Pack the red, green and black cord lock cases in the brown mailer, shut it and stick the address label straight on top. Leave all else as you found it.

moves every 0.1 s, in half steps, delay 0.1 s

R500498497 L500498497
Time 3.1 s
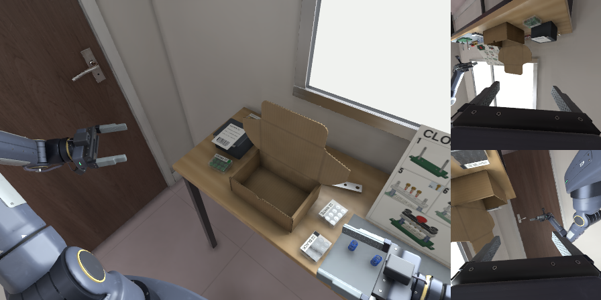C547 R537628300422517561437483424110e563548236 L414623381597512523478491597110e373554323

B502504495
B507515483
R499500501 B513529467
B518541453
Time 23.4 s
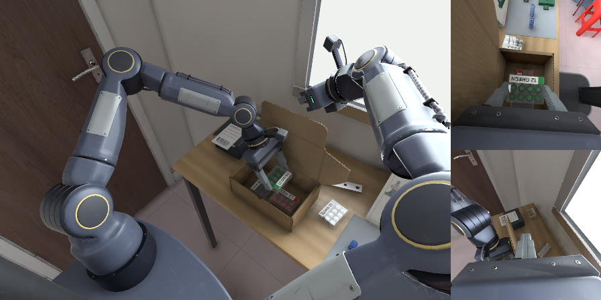C547 R537605387464568564587500550000e542555273 L521658363537587467433500426073e428577395

L507506493
L516514488
L522528485
L522542485
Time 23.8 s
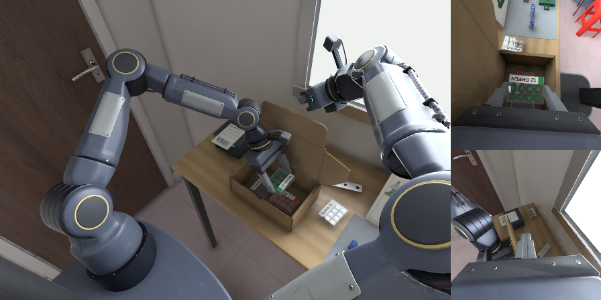C547 R537605387464568564587500549000e542555273 L523660362536587467433500426073e430578395

L516556485
L509560490
L505552494
L501540496
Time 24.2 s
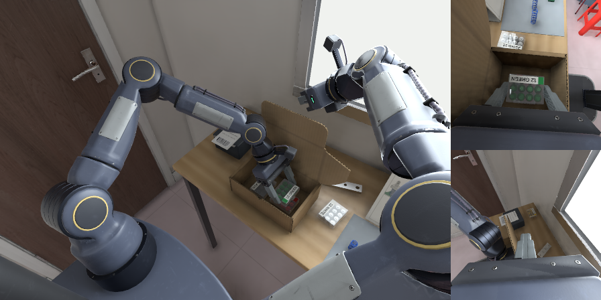C547 R537605387464568564587500549000e542555273 L527672359536587467433500426073e437584395

L499524499
L499512499500500500517
hold
hold
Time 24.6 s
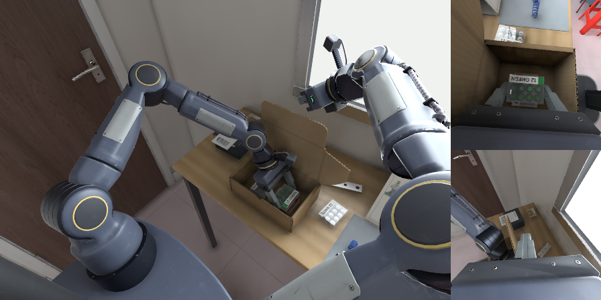C547 R537605387464568564587500549000e542555273 L527677359537587467433500426073e439588395

hold
hold
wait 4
L497498500
hold
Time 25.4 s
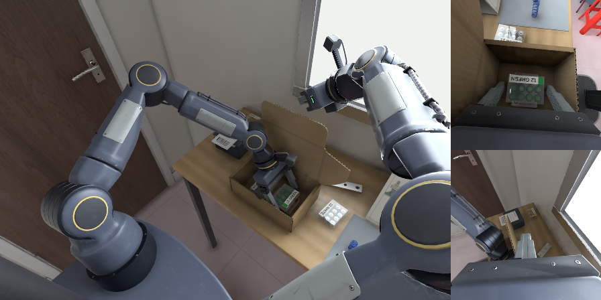C547 R537605387464568564587500549000e542555273 L527677359536587467433500426090e439588395

L499498499
hold
L499496499
L497486500
L496474502
L490456505
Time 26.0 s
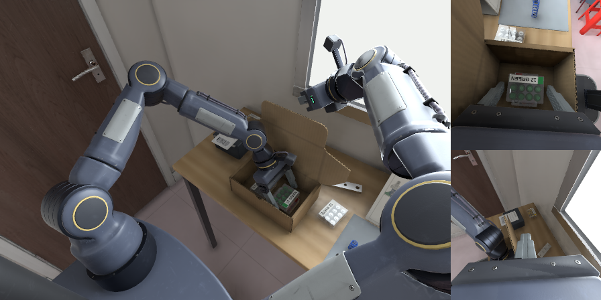C547 R537605387464568564587500549000e542555273 L527676359536587467433500426090e438587395

L482438508
L470428516499500499500
L456424525497500497500
L447428533497500495500e421478510
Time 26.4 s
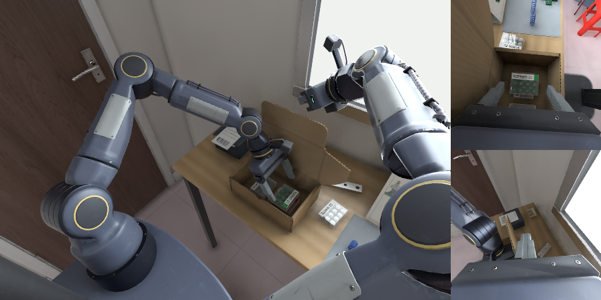C547 R537605387464568564587500550000e542555273 L523664361537587466433500426090e432580395

L441432539495500493460
L439434544493502493460
L442436550493502493460
L448436558493500493500
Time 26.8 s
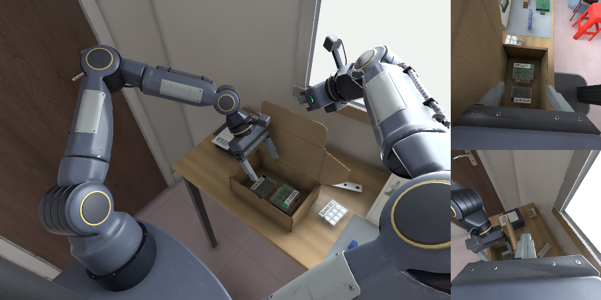C547 R537605387464568564587500550000e542555273 L511649370541584464433501426090e413575396

L457436563491500492460
L467438567491502492467
L474438574492500491500
L483442576492500491500
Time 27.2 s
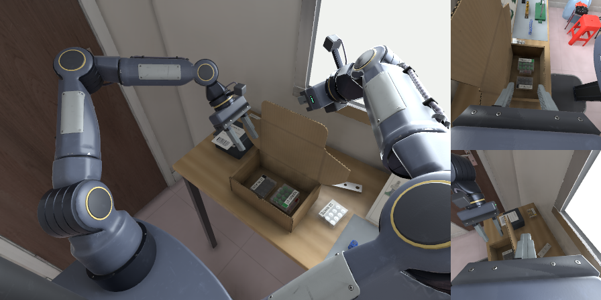C547 R537605387464568564587500549000e542555273 L501635384545579459432500426050e398575396

L492448578491500492500
L501458571493500493500
L506466562494500495500e525528514
L507476546496500496500
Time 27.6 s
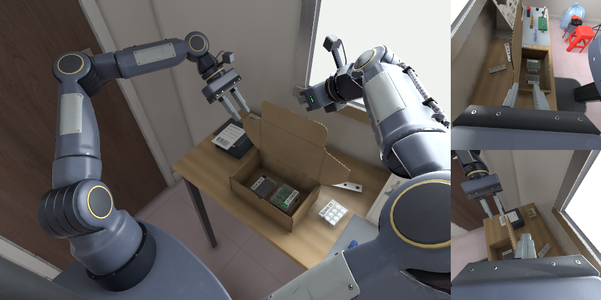C547 R537605387464568564587500549000e542555273 L499624401550573454432500426030e397578397

R499498499 L506484529
L503492511
L501498501
hold
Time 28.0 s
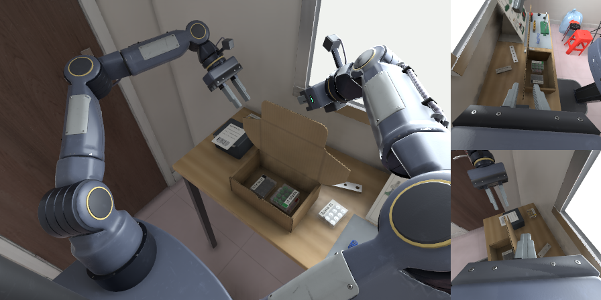C547 R537605387464568564587500549000e542556273 L500620408551571452432500426030e401581399

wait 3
R500498497
R501498496 L500498497
hold
hold
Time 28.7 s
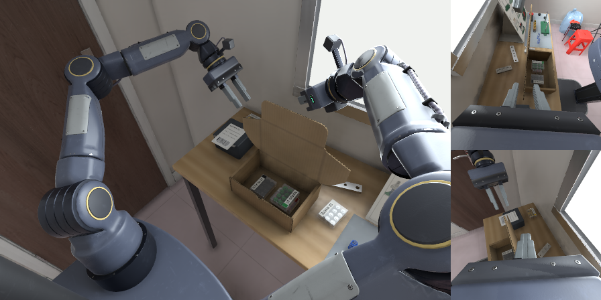C547 R537605387464568564587500549000e542556273 L501620408552571453432500426030e401581399

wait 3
Re497506503 Le503508500
R500496497e496512502 Le503512500
Re496516502 L500496497e504514498
Re496518502 Le505514497
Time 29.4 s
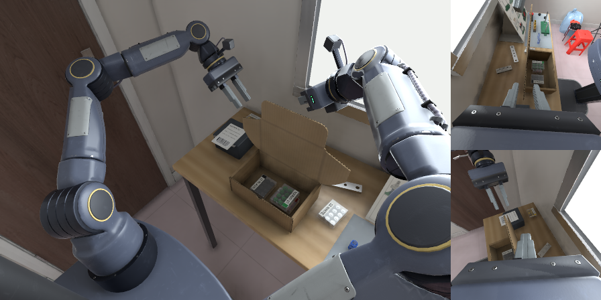C547 R537605387464568564587500550000e542557273 L501620408552571453433500426030e401582399

Re495520503 Le505516497
Re495524503 Le507518495
Re495528503 Le507520495
Re493532505 Le508524494
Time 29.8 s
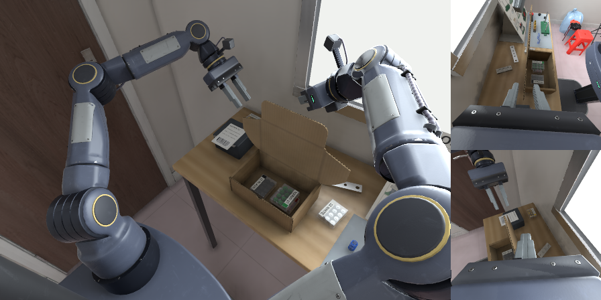C547 R537604387464568564587500549000e540560273 L501620408552571453433500426030e402585398

Re490534505 Le510526495
Re492534506 Le511528494
Re492534506 Le511526494
Re493536507 Le511526494
